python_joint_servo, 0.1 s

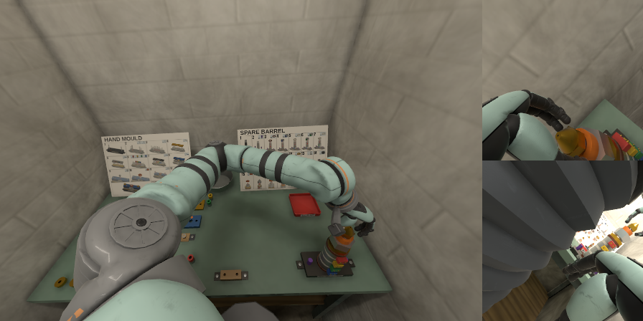R joints -48 20 -5 132 89 -59 -66, 155 -175 13, 24 27 -93, 51 78 36, 81, tips 13 -10 103, 18 89 104, 3 90 105. L joints 65 47 -56 122 82 -86 65, 419 34 223, -1 0 -100, -71 71 1, 43, tips 13 -11 105, 20 -66 106, 5 -67 106. Torso joints 297. Base. Head 45 36. Camera 91 62 637, 53 57 -63, 70 -71 -5
right.servo_j([-0.838, 0.346, -0.087, 2.302, 1.554, -1.032, -1.148])
right.gripper.move(0.081)
right.move_thumb(0.013, -0.010, 0.103)
right.move_index(0.018, 0.089, 0.104)
right.move_middle(0.003, 0.090, 0.105)
left.servo_j([1.140, 0.817, -0.972, 2.132, 1.426, -1.498, 1.139])
left.gripper.move(0.043)
left.move_thumb(0.013, -0.011, 0.105)
left.move_index(0.020, -0.066, 0.106)
left.move_middle(0.005, -0.067, 0.106)
torso.move(0.297)
base.move(0.000, 0.000, 0.000)
head.move(0.784, 0.628)

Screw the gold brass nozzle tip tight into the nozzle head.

left.gripper.move(0.033)
left.move_thumb(0.013, -0.016, 0.105)
left.move_index(0.020, -0.061, 0.106)
left.move_middle(0.006, -0.062, 0.106)
head.move(0.782, 0.628)
